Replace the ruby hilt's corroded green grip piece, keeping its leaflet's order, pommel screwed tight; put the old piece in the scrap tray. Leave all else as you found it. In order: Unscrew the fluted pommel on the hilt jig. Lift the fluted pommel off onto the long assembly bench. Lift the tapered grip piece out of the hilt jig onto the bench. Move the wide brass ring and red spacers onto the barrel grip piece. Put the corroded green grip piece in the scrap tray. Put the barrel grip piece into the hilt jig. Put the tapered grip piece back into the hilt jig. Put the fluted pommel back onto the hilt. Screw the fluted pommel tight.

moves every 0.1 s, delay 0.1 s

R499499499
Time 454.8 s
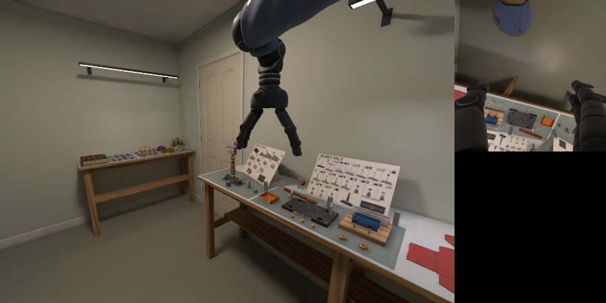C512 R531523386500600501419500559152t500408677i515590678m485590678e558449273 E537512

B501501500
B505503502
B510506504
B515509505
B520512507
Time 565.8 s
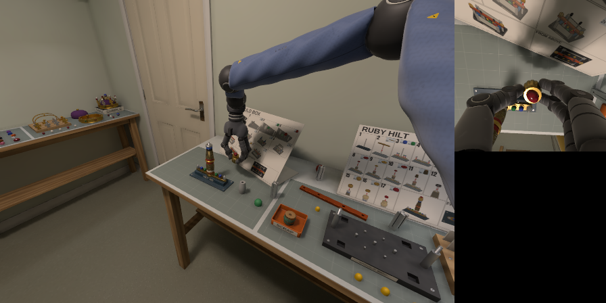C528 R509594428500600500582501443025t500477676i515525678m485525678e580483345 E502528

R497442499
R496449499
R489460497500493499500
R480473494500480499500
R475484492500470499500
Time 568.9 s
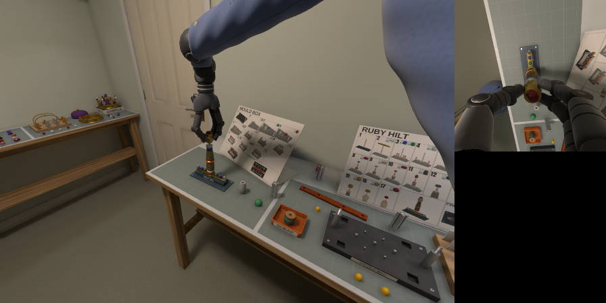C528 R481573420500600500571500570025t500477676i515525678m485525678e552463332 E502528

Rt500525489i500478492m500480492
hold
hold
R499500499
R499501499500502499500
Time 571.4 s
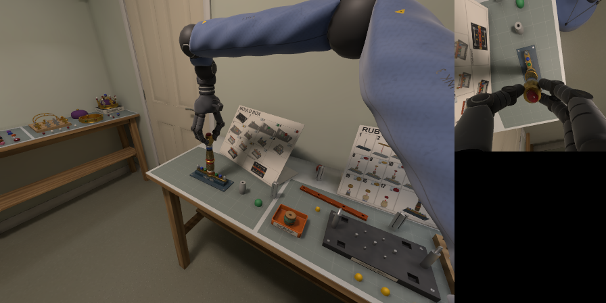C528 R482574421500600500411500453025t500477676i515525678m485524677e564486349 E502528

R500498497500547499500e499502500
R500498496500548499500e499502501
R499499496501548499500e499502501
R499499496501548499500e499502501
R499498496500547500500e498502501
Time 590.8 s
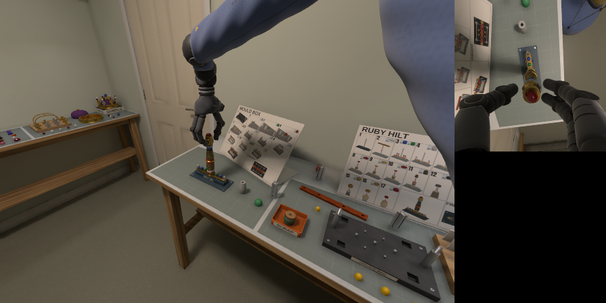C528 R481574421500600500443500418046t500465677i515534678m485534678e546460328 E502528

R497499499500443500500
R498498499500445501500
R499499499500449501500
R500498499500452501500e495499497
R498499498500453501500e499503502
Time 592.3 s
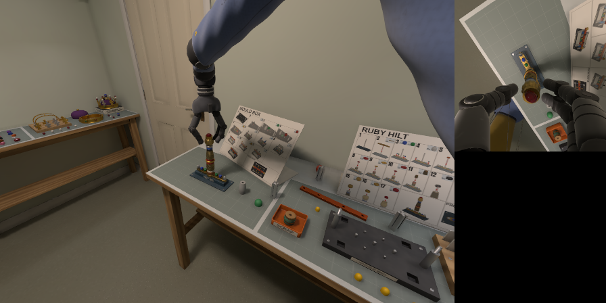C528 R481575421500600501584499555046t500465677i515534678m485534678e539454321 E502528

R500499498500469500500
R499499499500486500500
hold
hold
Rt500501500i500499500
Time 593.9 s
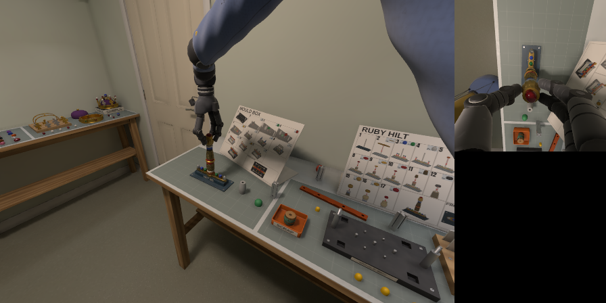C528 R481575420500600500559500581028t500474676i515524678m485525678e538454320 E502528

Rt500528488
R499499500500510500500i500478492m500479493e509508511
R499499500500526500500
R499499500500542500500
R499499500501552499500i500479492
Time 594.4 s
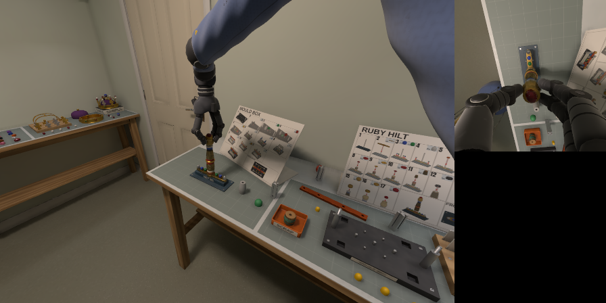C528 R481575421500600500582500557026t500475676i515523678m485524678e543457324 E502528

R499499500501557499500
R499499500500558500500
R499499500500558500500
R499499500500557499500
R499499500500556499500
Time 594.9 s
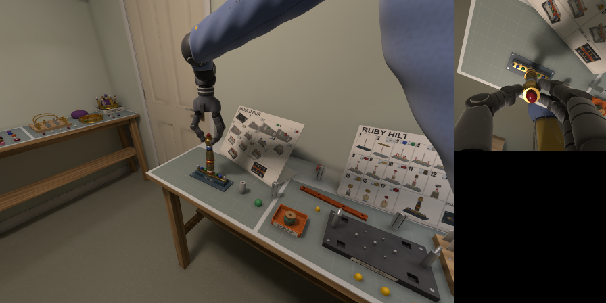C528 R481575421500600500590500456026t500475676i515523678m485524678e552465333 E502528

R499499500500556499500
R500499499500555499500
R500499499500554499500
R500500499500554499500e507519514
R500500499500553499500
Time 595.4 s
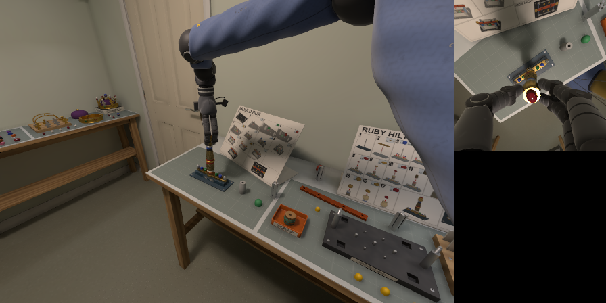C528 R481575421500600500519500402026t500475676i515523678m485524678e557473340 E502528

R500499498500552499500
R500500498500552499500
R500500498500552499500e504517511
R499500498500551499500
R499500498500550499500
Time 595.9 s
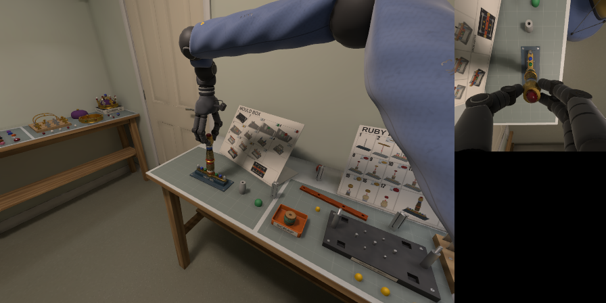C528 R482574421500600500424500435026t500475676i515523678m485524678e563483347 E502528

R499500498500549499500e502514509
R499500497500548499500e500508505
R499500497500548499500e499504502
R499500497500548499500e498503501
R499500498500547499500e497503502
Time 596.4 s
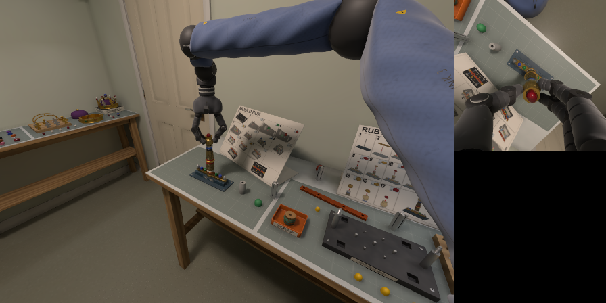C528 R482575421500600500401500511026t500475676i515523678m485524678e564486349 E502528

R499500498500547499500e497503502
R498500498500548499500e497503502
R498500498500546499500e494496497
R498500498500543499500e491485490
R498500498500532499500e489484489
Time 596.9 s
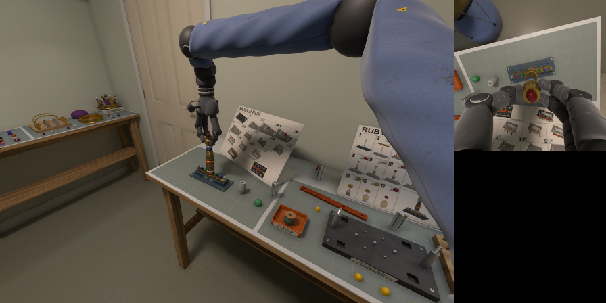C528 R481575420500600500451500587026t500475676i515523678m485524678e563482347 E502528

R499500498500515500500
hold
hold
Rt500521492i500484494m500484494e494498499
Rt500507498i500494499m500494499
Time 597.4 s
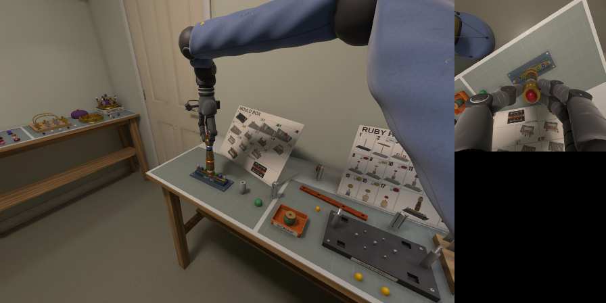C528 R481575420500600500463500593026t500475676i515523678m485524678e562479345 E502528

Rt500499500i500501500m500501500
R499500499500497500500t500498500i500502500m500502500
R499500499500483500500t500497500i500503500m500503500e493495497
R500499499500467500500t500496500i500504500m500504500
R499497499500455500500t500492500i500508500m500507500
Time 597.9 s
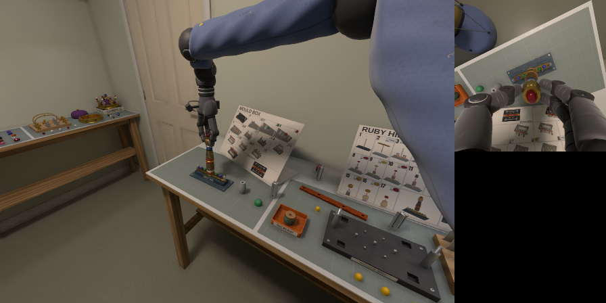C528 R481575420500600501442500581034t500471677i515528678m485528678e560476343 E502528

R500498499499449500500t500494500i500506500m500505500e489487490
R500499500500447500500
R499499500500445500500e487485488
R499498500500445501500m500501500
R499498501500445501500e485486487
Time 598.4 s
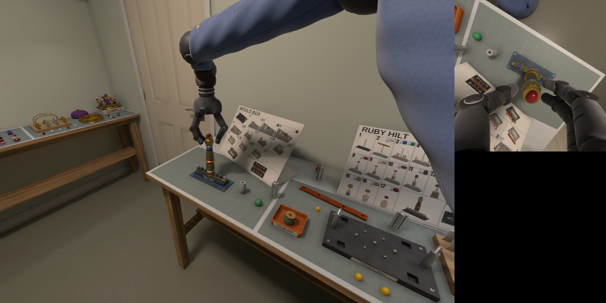C528 R482575421500600500400500496045t500465677i515533678m485533678e555468336 E502528

R499499501500444500500
R498498500500443500500
R498498499500442501500e483487486
R499498500500442501500
R499498500500442501500
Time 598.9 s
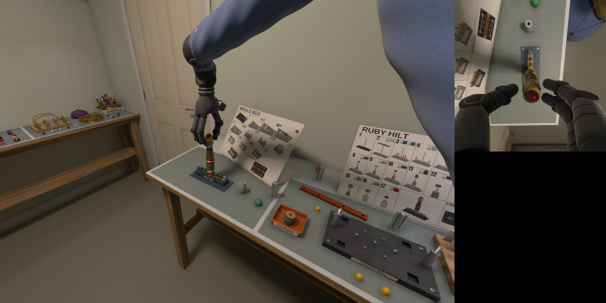C528 R481575422500600500455500411046t500465677i515533678m485534678e546459327 E502528

R498499499500443500500
R498499499501445500500
R498499498500449501500
R498498499500451501500e496499499
R499499499500452501500e500503504
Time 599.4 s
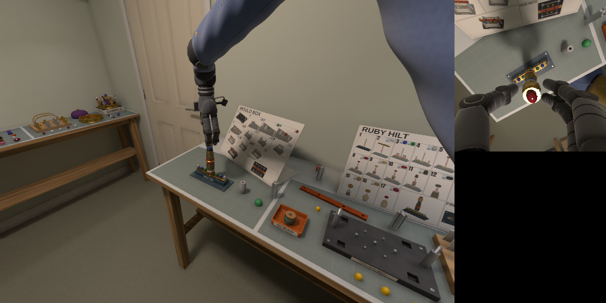C528 R481575422501600500551500414046t500465677i515533678m485534678e539455321 E502528

R499499499500452500500e501503504
R498499498500452500500e500503503
R497499497500452500500e499503503
R498499497499452500500e499503503
R499498498499452500500e499503503
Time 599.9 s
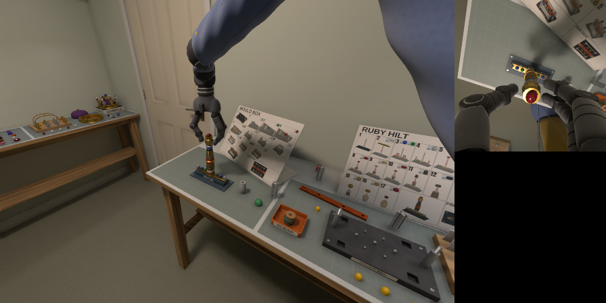C528 R480575421500600500599500487046t500465677i515533678m485534678e539455321 E502528

R500499499500452500500e500502503
R500499498500451500500e500502502
R499499498500452500500e499502502
R499499498499454500500e499503503
R499498498499457500500e500503503
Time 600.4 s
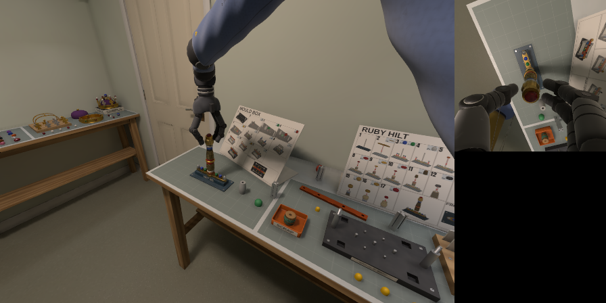C528 R481575421501600501578499562046t500465677i515533678m485534678e539454321 E502528

R499499499500470500500
R499499499500486500500
hold
hold
Rt500501500i500499500m500499500
Rt500505500i500495500m500495500
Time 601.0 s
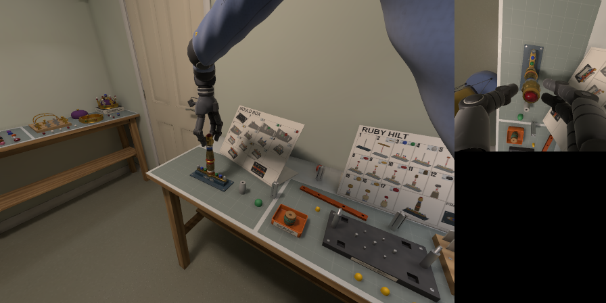C528 R481575421501600500551500586045t500465677i515533678m485534678e538454320 E502528

hold
Rt500505500i500495500m500495500
Rt500505500i500495500m500495500
Rt500505500i500495500m500495500
Rt500505500i500495500m500495500
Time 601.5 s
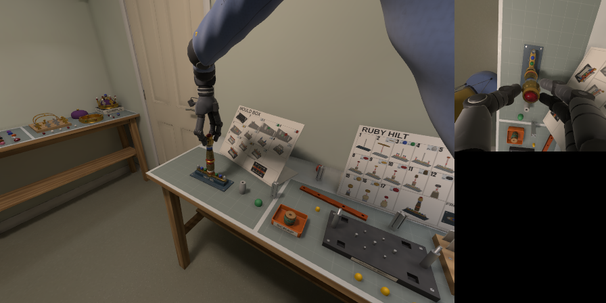C528 R481575421500600500551500586032t500472677i515527678m485527678e538454320 E502528

Rt500499500i500495500m500495500
Rt500506498i500495499m500496499
Rt500517494i500488496m500489496
Rt500527489i500481493m500482493
R499499499500511500500t500528488i500480492m500480493e509508510
R499499499500527500500t500528488i500479492m500479492
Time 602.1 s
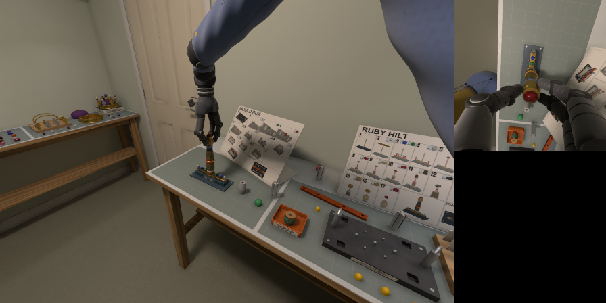C528 R481575421501600500556500583026t500475676i515523678m485524678e540455321 E502528

R499499500500542500500
R498499500500553500500
R498499500501557500500
R499499500500558499500
R499499500500559499500
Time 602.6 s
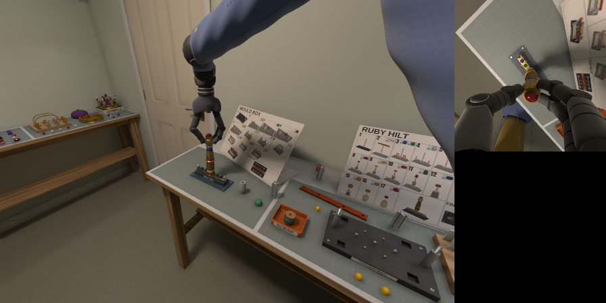C528 R481575421500600501599500515025t500475676i515523678m485523678e547460328 E502528

R499499500500558500500
R499499500500556500500
R499499500500556499500
R499499500500555499500
R499499500500554499500
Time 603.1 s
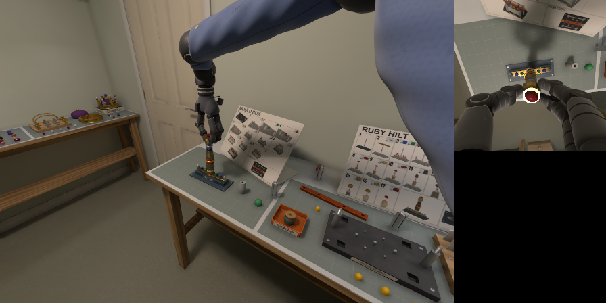C528 R481575421500600500552500415025t500475676i515523678m485524678e556471339 E502528

R500499500500553499500
R500499499501553499500e507517513
R500499499501554500500
R500500499500552500500
R500500499500551499500e502517511
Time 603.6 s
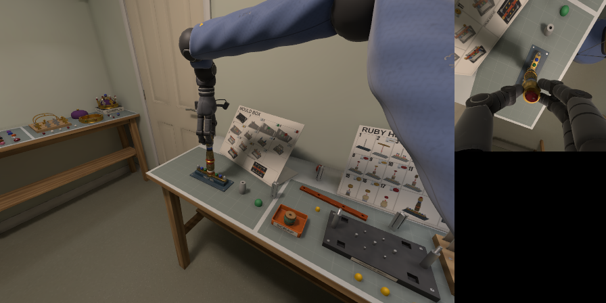C528 R481575422500600500458500409025t500475676i515523678m485524678e562480346 E502528

R500500498500552499500
R499499498500551499500
R499500498500549499500e501513508
R499500498500548499500e499507504
R499500498500547499500e498504502
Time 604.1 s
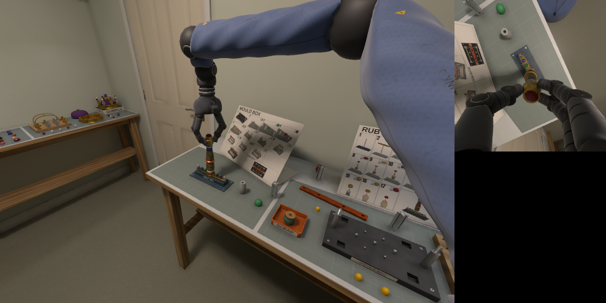C528 R482575421500600500402500479025t500475676i515523678m485524678e564486349 E502528

R499500498500548499500e497503502
R499500498500547499500e497502501
R499500498500548499500e497502501
R499500498500549499500e497503502
R499500498500549499500e496501501
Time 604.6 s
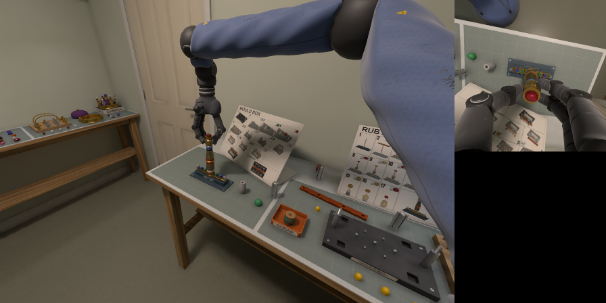C528 R481575421500600500422500563025t500475676i515523678m485524678e565486349 E502528

R498500498500545499500e492491495
R498499498500540499500e488483489
R499499498500525499500e490488492
hold
hold
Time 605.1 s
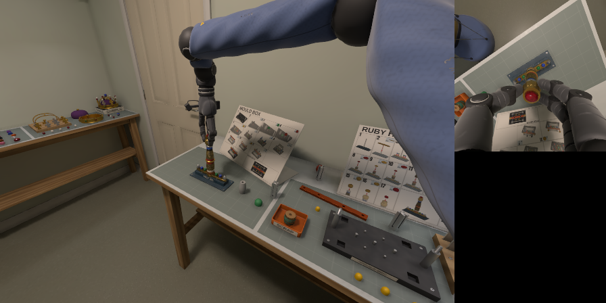C528 R481575421500600500467500594025t500475676i515523678m485524678e562480346 E502528

hold
Rt500514495i500489497m500489497e495499500
Rt500499500i500499500m500499500e493496498
Rt500498500i500501500m500501500
Rt500498500i500503500m500502500e493496497
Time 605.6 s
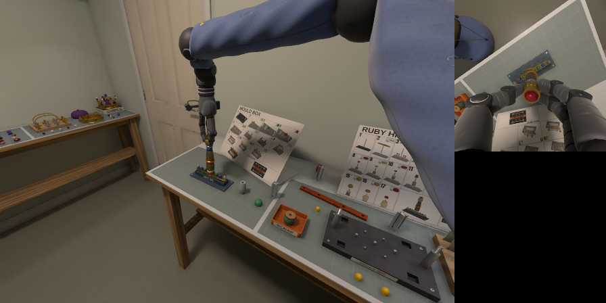C528 R481575420500600500467500594029t500473676i515524678m485525678e562478345 E502528

Rt500497500i500503500m500503500
R499498499t500492500i500508500m500508500e492494496
R499493499t500484500i500518500m500518500e490489492
R498484499t500478500i500525499m500523500e490488491
R498472498i500518500m500517500e490488490
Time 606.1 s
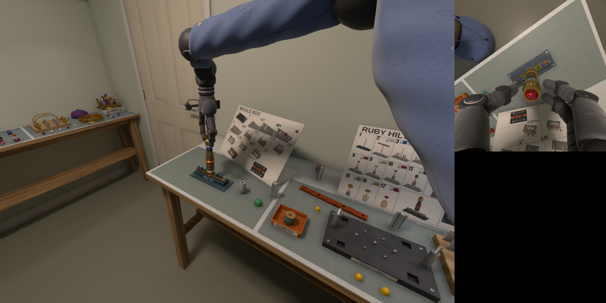C528 R481572420500600500467500594061t500458677i515541678m485541678e558473340 E502528

R499464499e487485488
R499459498e482478480
R499459494e482476478
R499463485e491479480
R501468477e503482482
